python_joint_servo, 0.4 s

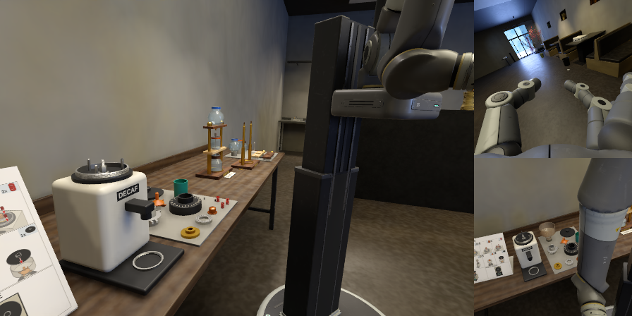R joints 45 34 -12 146 73 112 -101, 483 -172 443, 96 26 -7, 21 -90 -38, 45, tips 0 -35 176, 30 125 157, 0 33 178, -30 125 157. Torso joints 914. Base. Camera 440 -778 388, -81 55 -21, 55 83 3
arm.servo_j([0.787, 0.587, -0.213, 2.553, 1.274, 1.963, -1.766])
arm.gripper.move(0.045)
arm.move_thumb(0.000, -0.035, 0.176)
arm.move_index(0.030, 0.125, 0.157)
arm.move_middle(0.000, 0.033, 0.178)
arm.move_ring(-0.030, 0.125, 0.157)
torso.move(0.914)
base.move(0.000, 0.000, 0.000)

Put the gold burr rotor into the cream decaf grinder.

arm.servo_j([0.788, 0.590, -0.213, 2.550, 1.273, 1.963, -1.766])
arm.move_thumb(0.000, -0.036, 0.176)
base.move(0.002, 0.000, -0.019)
